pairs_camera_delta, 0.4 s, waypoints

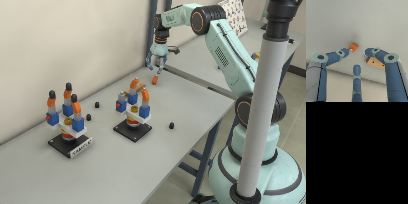R 22 -173 1501, -10 82 56, -69 35 -64, 41, tips 0 -29 146, 25 14 147, -25 14 146. Base. Camera 1609, 11 -82 -57

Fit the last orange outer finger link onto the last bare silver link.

position x=-1 y=+11 z=+31 rotation rx=+0.7 ry=-0.7 rz=-0.2 grip=+1 thumb thumb_x=+0 thumb_y=+0 thumb_z=+0 index index_x=+0 index_y=+0 index_z=+0 middle middle_x=+0 middle_y=+0 middle_z=+0 | base forward=+0 left=+0 turn_left=+0.0
